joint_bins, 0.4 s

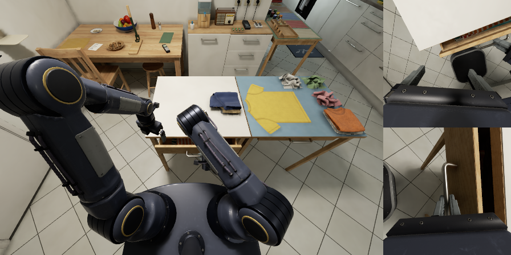R joints -38 91 -30 125 -11 -66 -50, 385 -55 736, 55 35 -76, 81 1 59, 12. L joints -17 31 -17 114 -18 39 -8, 415 195 942, 0 0 -100, -42 -91 0, 110. Torso joints 569. Base. Head 0 56. Camera 43 1 1571, 56 0 -83, 0 -100 0

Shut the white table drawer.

128 140 126 117 147 108 118 20 128 128 128 128 128 128 128 254 128 128 128 128 128 128
